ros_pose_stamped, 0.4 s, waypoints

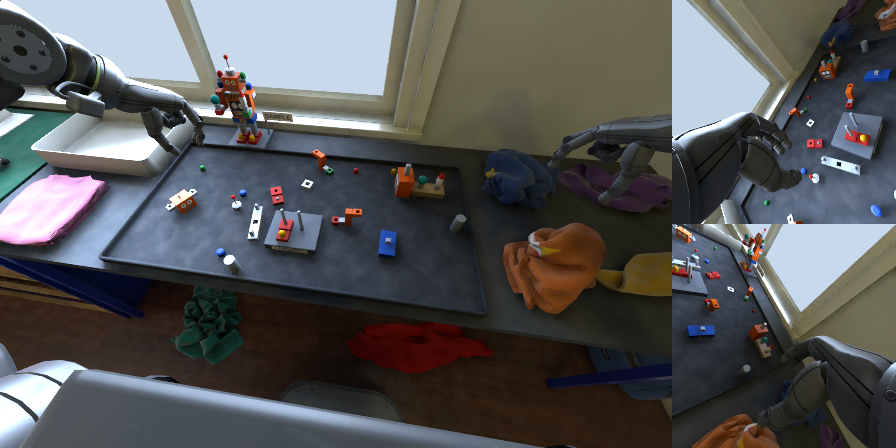R 499 -318 282, 0 0 -100, 87 50 0, 69, tips 13 -1 105, 20 80 105, 6 80 105, -8 34 55, -18 33 50. L 499 323 279, 0 0 -100, -87 50 0, 28, tips 13 -19 105, 20 -60 106, 5 -60 105, -8 -34 56, -18 -33 50. Base. Camera 168 10 551, 58 9 -81, 14 -99 0
right_pose: {position: {x: 0.4988, y: -0.3183, z: 0.2822}, orientation: {x: 0.500, y: 0.866, z: 0.000, w: 0.000}}
right_gripper: {position: 0.0687}
right_thumb: {thumb_x: 0.0128, thumb_y: -0.0013, thumb_z: 0.1045}
right_index: {index_x: 0.0199, index_y: 0.0797, index_z: 0.1052}
right_middle: {middle_x: 0.0055, middle_y: 0.0801, middle_z: 0.1049}
right_ring: {ring_x: -0.0081, ring_y: 0.0339, ring_z: 0.0553}
right_little: {little_x: -0.0179, little_y: 0.0330, little_z: 0.0503}
left_pose: {position: {x: 0.4994, y: 0.3228, z: 0.2794}, orientation: {x: 0.500, y: -0.866, z: 0.002, w: 0.000}}
left_gripper: {position: 0.0282}
left_thumb: {thumb_x: 0.0127, thumb_y: -0.0188, thumb_z: 0.1046}
left_index: {index_x: 0.0202, index_y: -0.0596, index_z: 0.1056}
left_middle: {middle_x: 0.0055, middle_y: -0.0596, middle_z: 0.1052}
left_ring: {ring_x: -0.0082, ring_y: -0.0336, ring_z: 0.0556}
left_little: {little_x: -0.0181, little_y: -0.0332, little_z: 0.0497}
base: {forward: 0.0000, left: 0.0000, turn_left: 0.000}

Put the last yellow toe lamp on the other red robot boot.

right_pose: {position: {x: 0.4990, y: -0.3191, z: 0.2820}, orientation: {x: 0.498, y: 0.867, z: 0.001, w: 0.000}}
right_gripper: {position: 0.0680}
right_thumb: {thumb_x: 0.0128, thumb_y: -0.0012, thumb_z: 0.1046}
right_index: {index_x: 0.0201, index_y: 0.0800, index_z: 0.1052}
right_middle: {middle_x: 0.0055, middle_y: 0.0803, middle_z: 0.1049}
right_ring: {ring_x: -0.0080, ring_y: 0.0335, ring_z: 0.0553}
right_little: {little_x: -0.0176, little_y: 0.0322, little_z: 0.0499}
left_pose: {position: {x: 0.4995, y: 0.3235, z: 0.2793}, orientation: {x: 0.500, y: -0.866, z: 0.000, w: 0.000}}
left_gripper: {position: 0.0279}
left_thumb: {thumb_x: 0.0125, thumb_y: -0.0184, thumb_z: 0.1043}
left_index: {index_x: 0.0202, index_y: -0.0594, index_z: 0.1057}
left_middle: {middle_x: 0.0055, middle_y: -0.0583, middle_z: 0.1050}
left_ring: {ring_x: -0.0082, ring_y: -0.0335, ring_z: 0.0551}
left_little: {little_x: -0.0181, little_y: -0.0329, little_z: 0.0495}
base: {forward: -0.0004, left: 0.0033, turn_left: -0.014}
